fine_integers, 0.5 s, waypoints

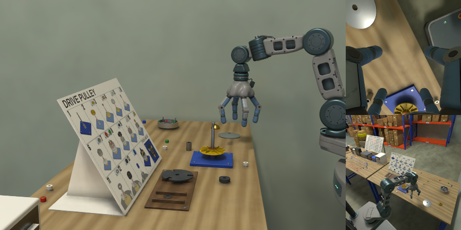R 526 -204 118, -1 1 -100, -38 92 1, 110, tips 0 -65 157, 65 0 158, 0 64 157, -64 0 157. Base. Camera 362 1422 473, 26 -94 -21, -96 -27 1
52599,-20384,11806,6109,-30750,-178,11013,0,-6530,15748,6477,0,15760,0,6383,15735,-6381,0,15735,0,0,0

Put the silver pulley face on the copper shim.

55203,-33353,6769,6072,-30766,-90,11041,0,-6478,15746,6480,0,15758,0,6486,15786,-6438,0,15736,-2,0,0
